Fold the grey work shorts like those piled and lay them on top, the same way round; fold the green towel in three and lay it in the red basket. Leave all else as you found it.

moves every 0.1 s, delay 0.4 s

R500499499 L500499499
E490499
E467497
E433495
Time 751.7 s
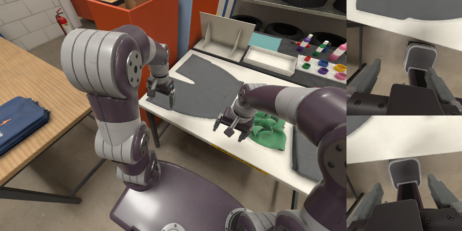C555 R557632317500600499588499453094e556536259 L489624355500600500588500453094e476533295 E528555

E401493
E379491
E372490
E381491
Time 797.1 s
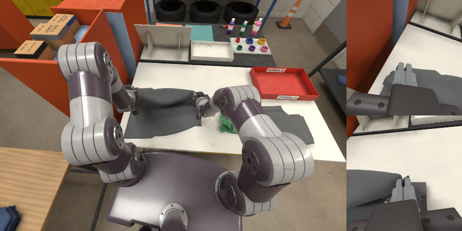C560 R536674384489554584599500513005e546581305 L443654378486553583599500516004e453557314 E512560

R499511487503503500500 L498527483503503501500
R499512489502503500500 L499527485502503501500
R499512490502503500500 L499527488501503500500
R500512491501503500500 L499525490501504500500
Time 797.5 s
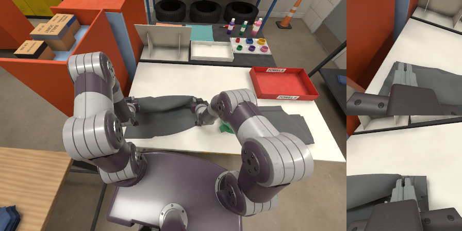C560 R535679377491551586599500510005e543584304 L442666369488551585599500514004e448569319 E512560

R500512492501503501500 L500524491501504500500
R500511493501503501500 L500522492501503500500
R500511494501503500500 L499521493500503500500
R500510495500503500500 L500519495500503500500
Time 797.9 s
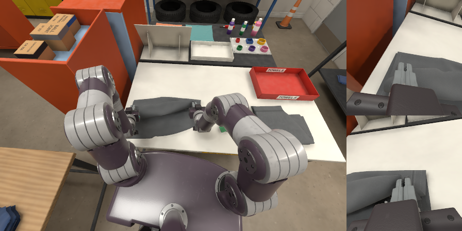C560 R534684373495548587600500506005e541590305 L441678363492548587600500509004e441583323 E512560

R500508496500502500500 L500516496500503500500
R501505497e499507497 L500509497e494508500
Re501503498 Le499504499
hold
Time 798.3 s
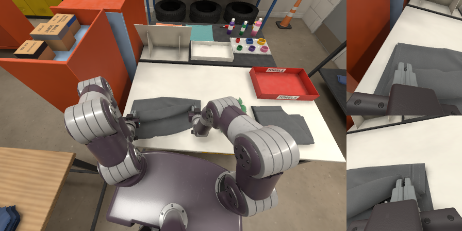C560 R534689371498547588600500502005e538595305 L441688360496547588600500504004e436594323 E512560

hold
hold
R500499499501501500500
L500498499501500500500
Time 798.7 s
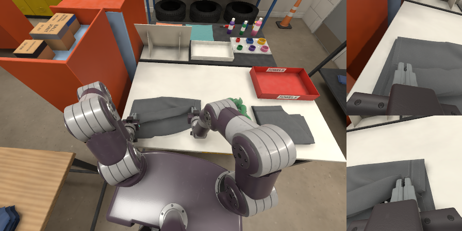C560 R534690370499547588600500501005e538595305 L441690360498547588600500502004e434596323 E512560

R500498498501500500500 L500496498503502500500
R500497498502499500500 L500494497505503500500
R501496497503499500500 L500492496506504500500
R501495497503499501500 L500491496507505500500
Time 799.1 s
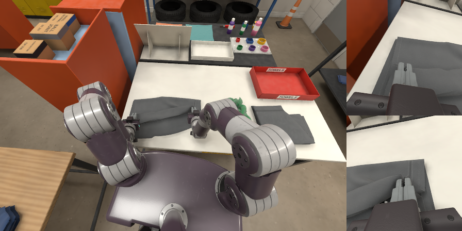C560 R534690370500547588600500500005e538596305 L441690360498547588600500502004e434596323 E512560

R501495497504499501500 L500489495508506499500
R500495497505499500500 L500489495508507499500
R500495497505498500500 L500488495509507499500
R500494497504498500500 L500487495510507499500
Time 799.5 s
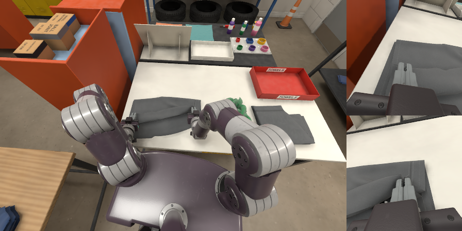C560 R534689369499544590600500501005e538596304 L441688359502541591600500498004e429598319 E512560

R501494496504498500500 L500487494510507499500
R501494496505499501500 L500487494511508499500
R501494496506499501500 L501486494511508499500
R500494496505498500500 L501486494511507499500
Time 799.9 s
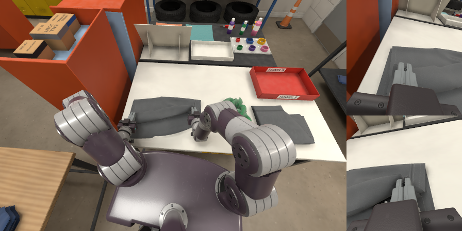C560 R534688368496539592600500504005e539597304 L441683357512529595599499488004e421600313 E512560

R500493497505498500500 L500486494511505498500
R501493497505498501500 L500486494512504497500
R501494497505498501500e502503506 L500486495512504497500
R501495497505498500500 L500487495511504497500
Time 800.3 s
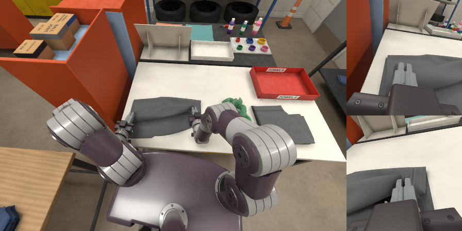C560 R534685367494532595600500506005e540598303 L441678355522514597597500478004e415603307 E512560

R501495497504498500500 L501487496511503496500
R501494497504498501500 L501488496510503497500
R501495497504498501500 L501489495509503497500
R500496497504499501500 L500490495509502498500
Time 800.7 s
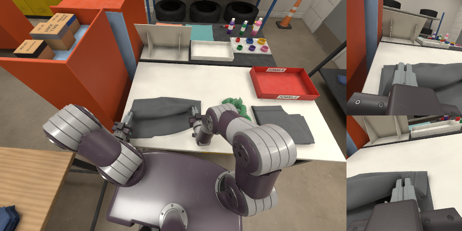C560 R534683366491526596600500509005e540600305 L440672354528496596596500472004e412607304 E512560

R500496498503499500500 L501491496508502498500
R501496498503499500500 L501492497506502498500
L501495498504501499500
hold
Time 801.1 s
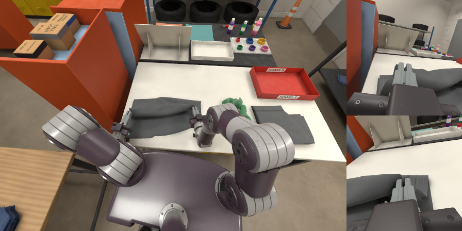C560 R534681365488520597599500512005e541601304 L440668352532481593595500468004e411611303 E512560

hold
hold
hold
hold
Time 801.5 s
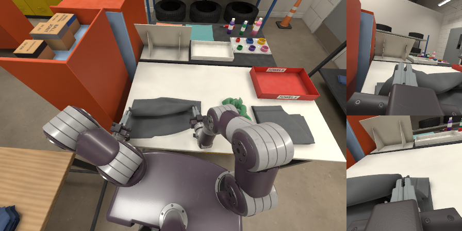C560 R534680365487517598599500513005e542602304 L440665351533474591594501466004e412613304 E512560

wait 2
R503499497 L499499497
R504499496 L496499495500501500500
R505499496500499500500 L494499493
R506499496 L494499492
R506499496 L495499493499500500500
R505499497 L495499495
hold
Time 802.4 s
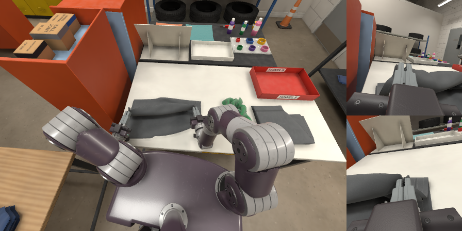C560 R534680364487517598599500513005e543601304 L439666350533474591594500465004e410613301 E512560

L499499498
hold
hold
hold
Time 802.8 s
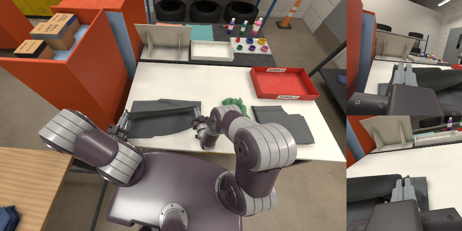C560 R536680363486517598599500514005e545601304 L436666348534475591594500465004e408612299 E512560

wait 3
R501499496500500500540e499499505
R501499492500500500540e498499505
R500499484500500500525e495499501
R498497476500500500510
R498493474497499500500
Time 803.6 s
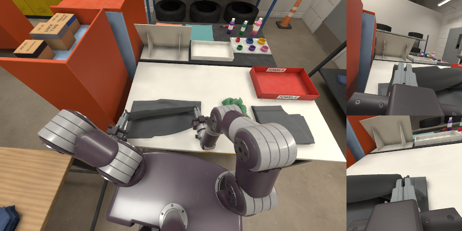C560 R536680363486517598599500514008e545601305 L436666348534475591594500465004e408612299 E512560

R498489476493497499511
R497484479490495498500
R497480483489495498504
R495476488487495497500
